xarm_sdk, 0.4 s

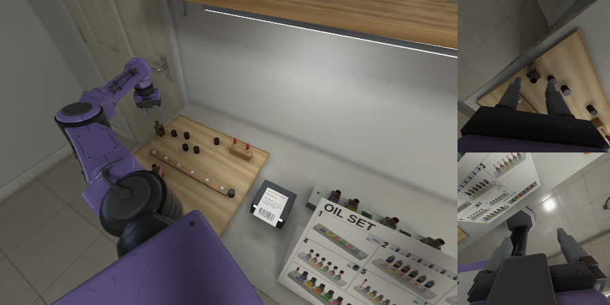R 310 -279 1242, 0 0 -100, 0 -100 0, 94. L 243 795 979, 0 -1 -100, 91 -41 0, 50. Base. Head 53 50. Camera 97 62 1537, 39 51 -77, 80 -60 0
right.set_servo_cartesian([310.0, -279.1, 1242.3, -180.0, 0.0, 0.0])
right.set_gripper_position(850)
left.set_servo_cartesian([242.7, 795.1, 979.0, 179.8, 0.7, 66.1])
left.set_gripper_position(453)
base.move(0.0, 0.0, 0.0)
head.move(53.1, 49.9)

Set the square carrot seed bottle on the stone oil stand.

right.set_servo_cartesian([309.9, -279.7, 1242.1, -180.0, 0.0, 0.0])
left.set_servo_cartesian([243.4, 797.2, 972.7, 180.0, 0.2, 65.9])
head.move(53.0, 49.9)
